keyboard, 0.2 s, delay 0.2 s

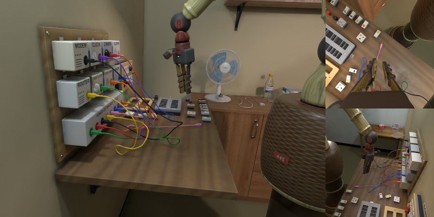R 115 211 951, 17 98 10, 55 -1 -84, 18. Base. Camera 405, 1 31 95, 100 -4 0

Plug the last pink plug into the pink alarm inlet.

> d22 f42 w11 e6
